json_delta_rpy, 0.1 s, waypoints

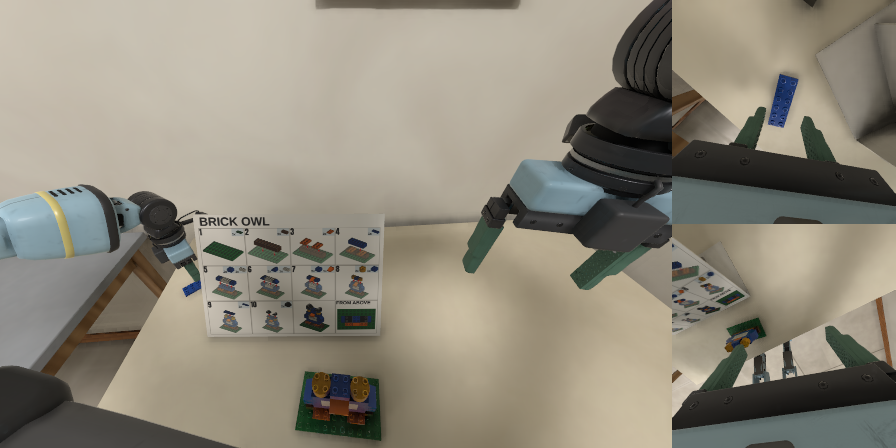R 397 -171 359, 0 0 -100, 0 -100 0, 110. L 497 478 68, 0 -1 -100, -57 -82 1, 50. Base. Camera 193 16 568, 74 14 -65, 19 -98 0

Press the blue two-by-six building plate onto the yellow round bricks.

{"right": {"position": {"x": 0.1, "y": -0.4, "z": -1.0}, "rotation": {"roll": 0.0, "pitch": 0.0, "yaw": -0.1}}, "left": {"position": {"x": 3.0, "y": 2.1, "z": -12.7}, "rotation": {"roll": 0.0, "pitch": -0.3, "yaw": 0.0}}, "base": {"forward": 0.4, "left": 0.4, "turn_left": 0.0}}
